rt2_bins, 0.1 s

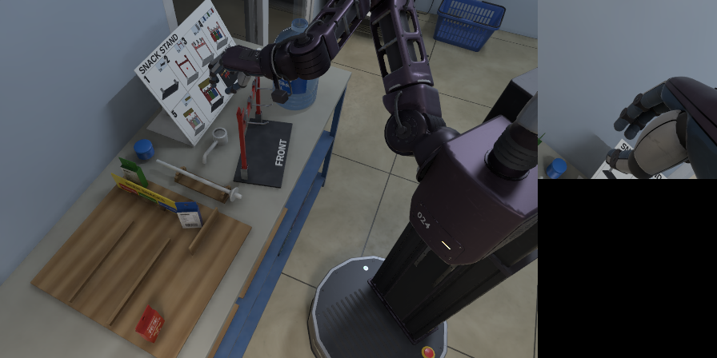R 355 -440 436, 34 -37 -87, 58 -64 50, 18, tips 13 24 105, 20 55 106, 5 55 105, -8 34 55, -18 33 50. Base. Camera 564 130 962, -28 -50 -82, -87 48 0

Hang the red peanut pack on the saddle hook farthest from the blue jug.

0 129 129 128 128 128 128 196 128 128 128 128 128 128 128 128 128 128 128 128 128 128 128 140 136 128
